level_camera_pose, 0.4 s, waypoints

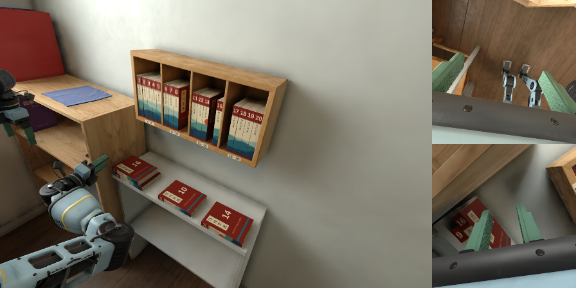R -403 560 694, 36 -4 93, 35 -92 -17, 36. L -679 463 670, 0 100 0, 93 0 -36, 110. Base. Camera 685, 6 52 85, 99 -12 0
R399640424536496593535408483036 L330616417500600500593500464110 B500500500

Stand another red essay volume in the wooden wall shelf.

R393662425531500595500400500036
